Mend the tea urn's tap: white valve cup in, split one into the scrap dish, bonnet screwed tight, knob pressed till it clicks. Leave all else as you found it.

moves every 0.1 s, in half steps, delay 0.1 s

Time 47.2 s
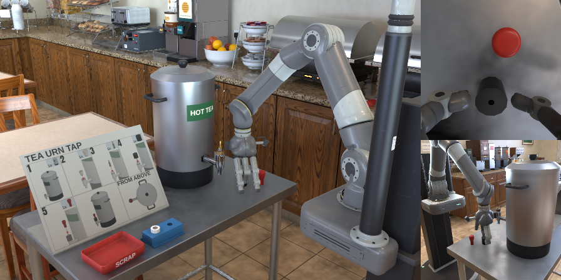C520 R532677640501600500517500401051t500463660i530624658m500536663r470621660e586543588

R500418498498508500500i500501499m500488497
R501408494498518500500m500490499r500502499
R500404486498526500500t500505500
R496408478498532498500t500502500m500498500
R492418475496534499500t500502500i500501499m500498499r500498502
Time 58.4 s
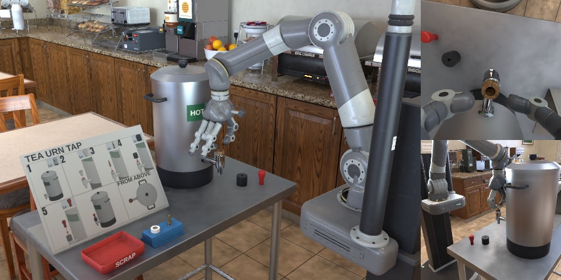C520 R510640620501600501435501424041t500467658i530624657m500531660r470616665e585534568

Rr500506495
R500508498
R500524498
R500534500502500498500t500506500m500495500r500507493
R500530500
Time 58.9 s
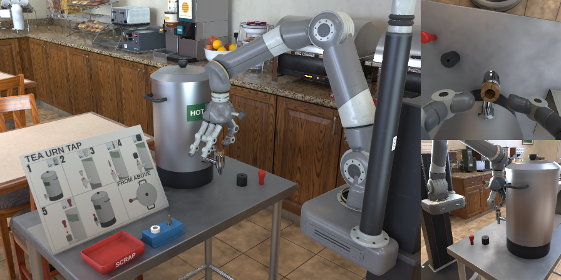C520 R510643620501600501435502424040t500467658i530624657m500531660r470618663e584535569

R500518500m500495500
R502508500500500502500t500503500m500495500
Rt500502500m500495500
Rt500502499m500495500
Rt500503499m500495500
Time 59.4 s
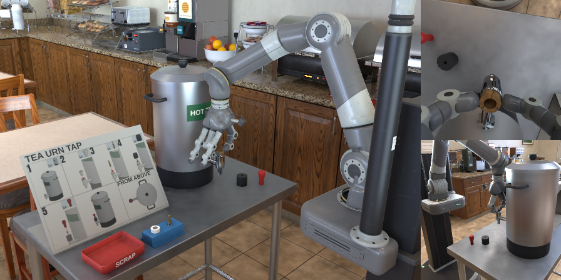C520 R510647620501600502435502424027t500473658i530624657m500523660r470619662e584535570

Rt500499500m500499500
Rt500501499i500499501m500496498r500504496
Rt500503498i500493506m500492496r500501499
Rt500506497m500490495r500497503
R500490500i500492506r500494504
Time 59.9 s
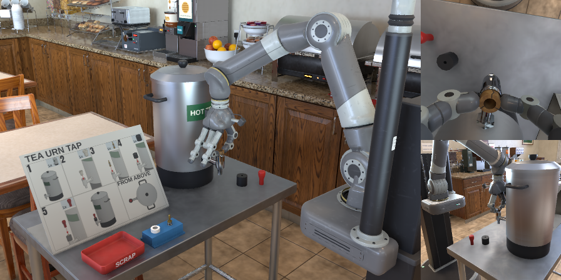C520 R510647620501600502435502424024t500474657i530621660m500521660r470617663e584535570

R500472502t500506498i500492506m500489495r500494504
R500460500i500492506r500494504
R497462496i500492505m500490496r500492505
R487474484500498500500i500492505r500492505
R472490464500494500500i500492505r500493504
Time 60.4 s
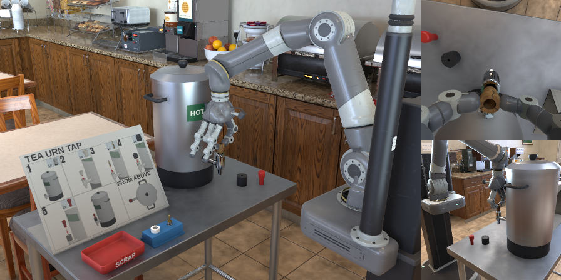C520 R510639620501600502435502424022t500475657i530609669m500520659r470607670e585533567

R454502443502490502500i500492505r500494503
R441508426502488502500i500492505r500495502
R438512417502488502500i500494503r500495502
R436514417503488504500r500495502
R436516417503488504500
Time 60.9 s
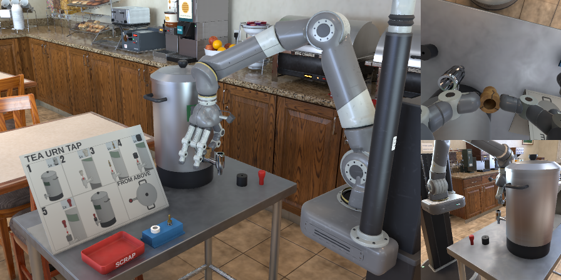C520 R495640601499600504443503418022t500475657i530598675m500520659r470598675e580534563

R436516417503490504500i500498500r500497501
R434516418501490504500
R436516417501490504500
R436518417501490504500
R436518417503490504500e454518481
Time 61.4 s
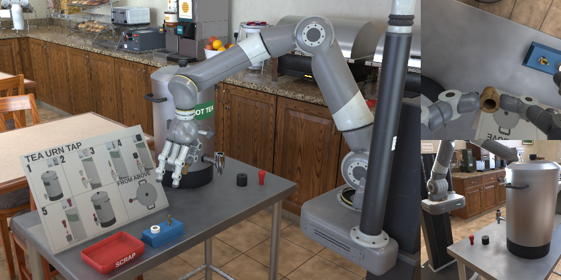C520 R477645578496600505451503413022t500475657i530595676m500520659r470594676e569538561

R436518417503490504500e452520477
R436518417501490504500
R436518419501490504500
R436520419501490504500
R438520417501492504500
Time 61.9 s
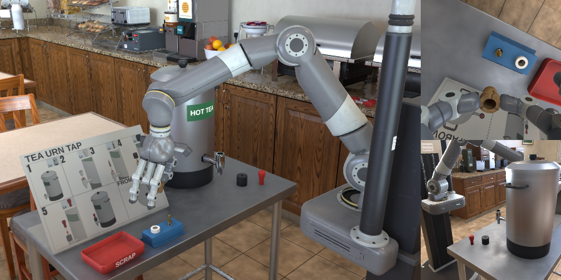C520 R459650556494600507460504409022t500475657i530595676m500520659r470594676e554546555

R438520419501492506500
R443520426501492506500
R454518439501492504500
R457520446501492504500
R455528447501492504500
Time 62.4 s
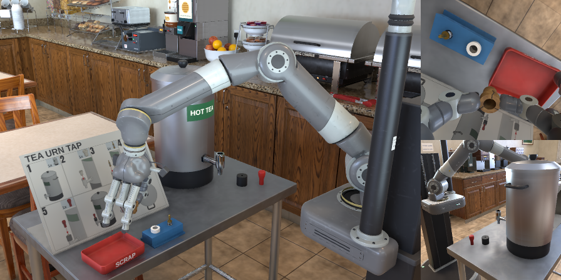C520 R444656536491599507466504406022t500475657i530595676m500520659r470595676e541556548

R454540445501492504500
R459552450501492504500
R472554466501494504500
R487544484
R498526498500498502500
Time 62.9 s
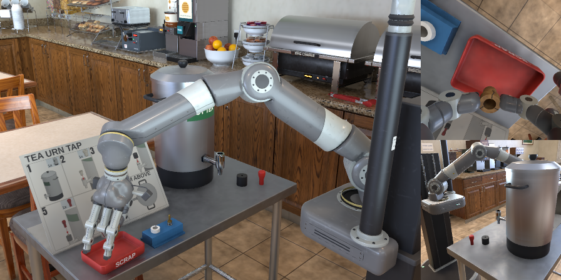C520 R434668523489599508472504404022t500475657i530595676m500520659r470595676e532567542

R502510502
hold
hold
hold
R499510496
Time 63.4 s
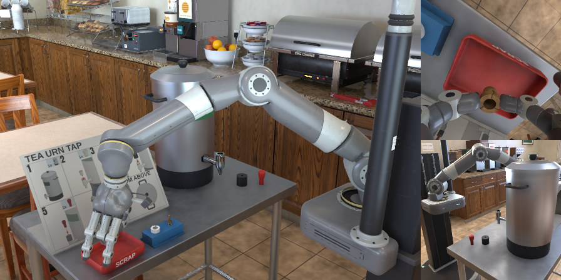C520 R434671523488599508473504404022t500475657i530595676m500520659r470595676e531567542

R501524492498500502500
R501530494
R502528498
R500528500
R500524500t500504499i500499501m500492497
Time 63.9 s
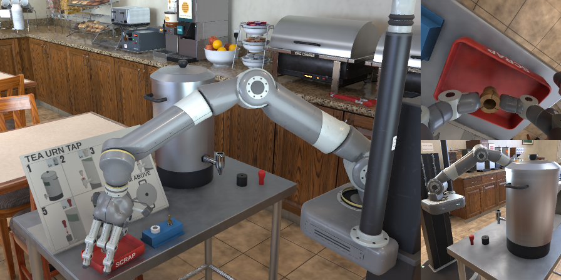C520 R434678522487599507473503404022t500475657i530595676m500520659r470595676e530570542

R500514500t500501500i500499500m500497499
Rt500499500i500500499m500501500
R500500500t500498500i500501500m500502500
Rt500497500i500501500m500503500
Rt500495500m500504499
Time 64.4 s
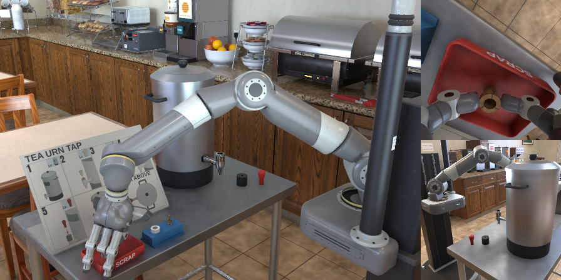C520 R434680522487599507473503404026t500473658i530596675m500522660r470595676e529570542

Rt500492500i500514493m500509500r500514493
Rt500495500i500520489r500520489
Ri500519488
Ri500514490r500515490
Ri500511491r500512491
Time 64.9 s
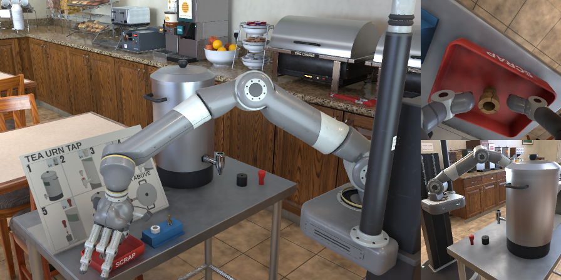C520 R434680522487599507473503404041t500467657i530616664m500531660r470615665e529570542

R500496500t500501500m500499500r500509493
R500480500r500505495
R502460502500500498500i500502498
R514446512499492496500
R528444524497486494500
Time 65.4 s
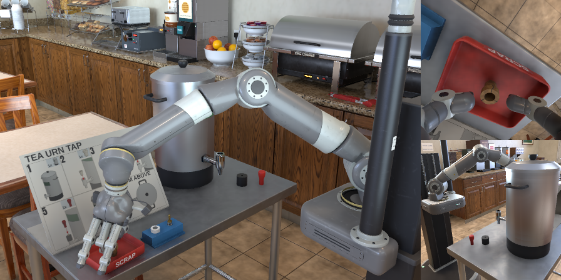C520 R435672523488599506475503403039t500468657i530624657m500530660r470624657e532567543

R545448537497482492500
R560456547496478490500
R568470556496478490500
R570484559496478488500
R568504556498478488500
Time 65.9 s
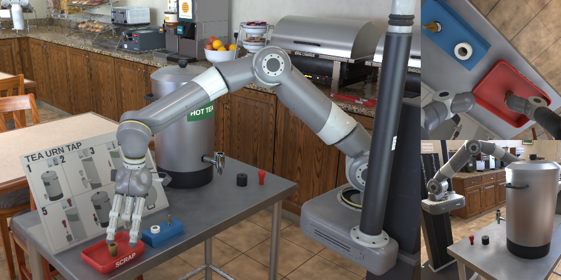C520 R451662536494600501495501400039t500468657i530624657m500530660r470624657e544554554

R559520549498482490500
R540530532499486492500
R521530519499490494500
R509520507
hold
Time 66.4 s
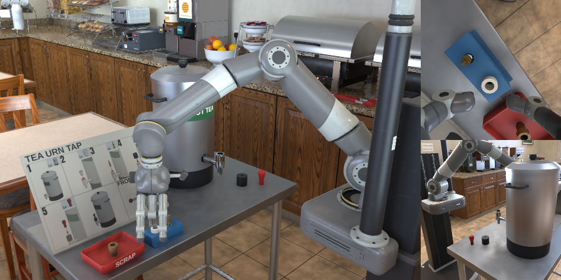C520 R460668543500600500507500400039t500468657i530624657m500530660r470624657e547553560

hold
hold
R500516502
R500530502500498500500
R500536500
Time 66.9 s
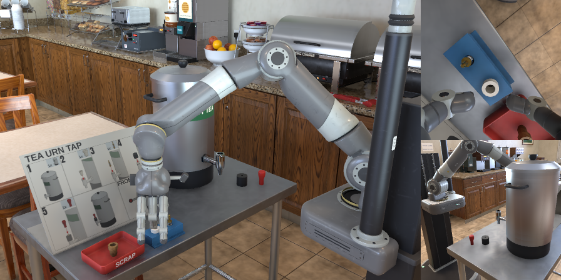C520 R461672544500600500508500400039t500468657i530624657m500530660r470624657e545555560

R500534498t500504500m500496500
R500528500t500505500m500495500
R500520500500500500500
Rt500504500m500495500
R502502500m500495500
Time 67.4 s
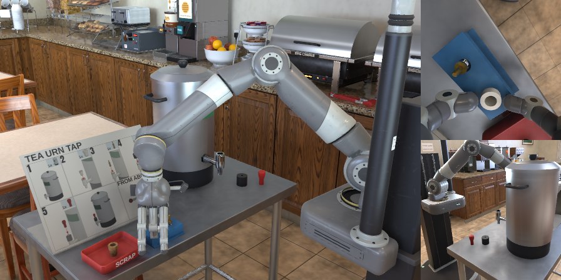C520 R460678544500600500508500400030t500472658i530624657m500525660r470624657e543557561

hold
R500500500t500503500m500496500
Rt500500501m500500501
Rt500500499i500499501m500498499r500499501
Rt500501499i500495505m500495498r500497503
Rt500503498i500493506m500493497r500494505
R500498500i500493506r500492506
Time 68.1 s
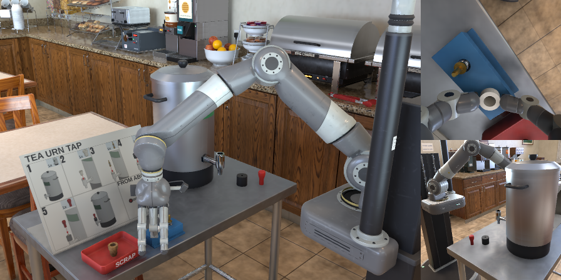C520 R460678544500600500508500400024t500474657i530622659m500520659r470623658e543557561

R500480500t500505498i500492506m500493497r500492506
R500458500i500492506r500492506
R503442504500504500500i500492506r500492505
R506436511500510500500t500505499i500492505r500492505
R517430532500516500500i500492505r500492505
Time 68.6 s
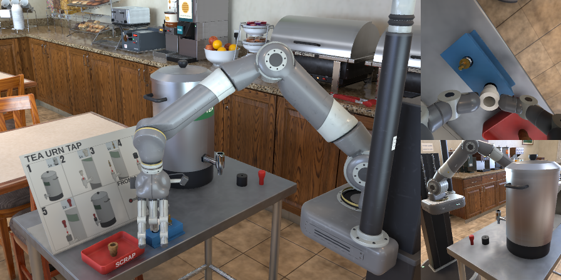C520 R461669544500600500506500400022t500474657i530611668m500520659r470610667e548552560

R531426552500520498500r500493504
R541432566500522498500t500505498i500494504r500493504
R547442575500522498500i500495503r500493504
R552450581500522498500
R554454582500522498500i500499500r500495503
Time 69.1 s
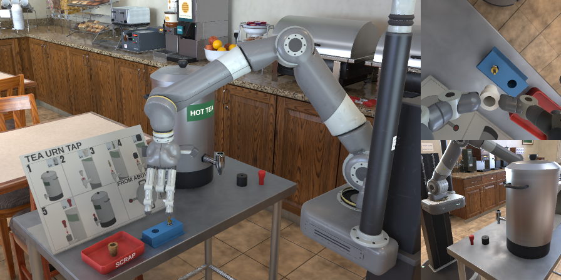C520 R471651560500600500487500401022t500475658i530601674m500520659r470600673e563541562

R556456580500522500500r500495502
R556456580500522498500i500499500
R558456580502522498500i500498501r500498501
R556458580502522498500i500497501m500493498
R560458579500522498500
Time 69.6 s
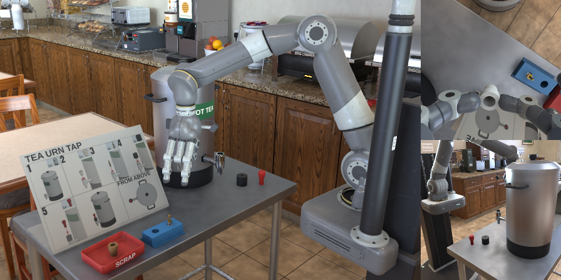C520 R486638583500600500466500406022t500475658i530599675m500520659r470595676e578534562

R560460581500524498500i500497501
R558464582500524498500
R556470584500522498500
R555486588500522498500
R553502589502522500500
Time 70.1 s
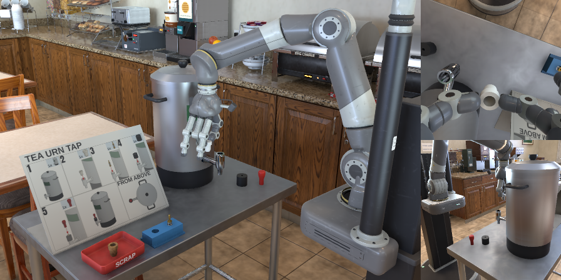C520 R502629605500600499446500416022t500475658i530596676m500520660r470595676e586532563

R540524572502518500500
R527538554500516498500
R511540531500510498500
R504534510
R500518498
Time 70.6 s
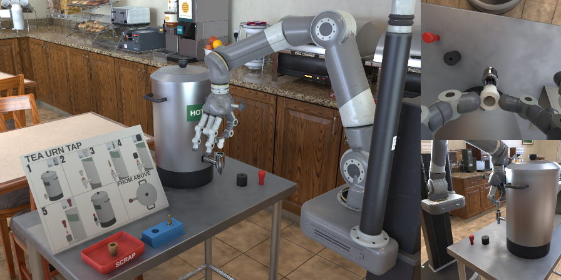C520 R510636621501600499435500424022t500475658i530596676m500520660r470595676e586534568

hold
hold
hold
hold
R500504498504500499500
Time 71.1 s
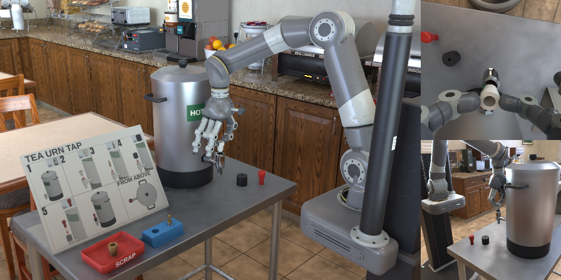C520 R510638620501600500435500424022t500475658i530596676m500520660r470595676e585534568

R500508498
R502510498504500499500
R502510500
R500510500
R500510500
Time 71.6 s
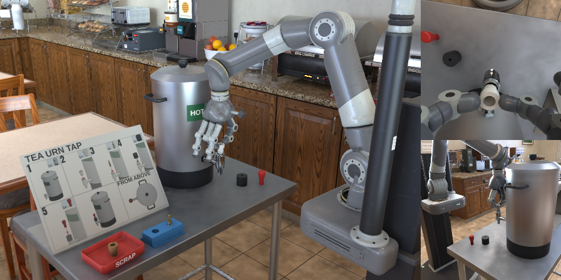C520 R510640620501600502435503424022t500475658i530596676m500520660r470595676e585534568

R500510500
R500510500
R500510500
R500510500
R500510500
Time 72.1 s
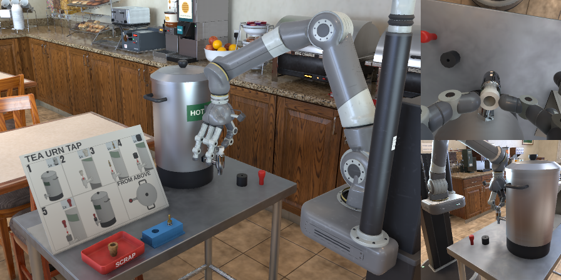C520 R510643620501600502435503424022t500475658i530596676m500520660r470595676e584534569

R500510500
R500510500
R500508500t500504499i500499500m500494498
R500506500t500501499m500498499
Rt500499500i500501500m500501500
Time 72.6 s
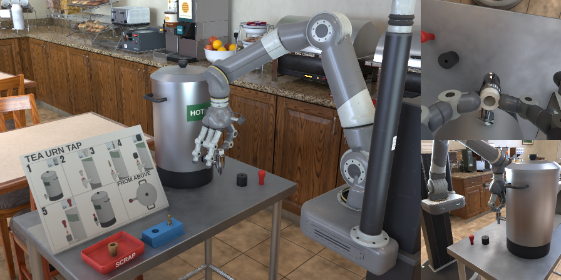C520 R510646620501600502435503424022t500475658i530595676m500520660r470595676e584535569

R502502500t500498500i500501500m500502500
Rt500496500m500503500
R500500500t500495501m500504500
Rt500493500i500514492m500509500r500514493
Rt500496500i500517490m500507500r500520489
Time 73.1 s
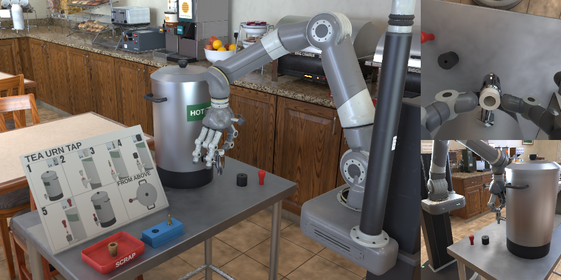C520 R510646620501600502435503424033t500469658i530598675m500525660r470597675e584535569

Ri500516490r500522486
Ri500515490r500516489
R500496500t500508500i500514490m500495500r500512490
R500478498t500507500
R497458492500496500500m500495500
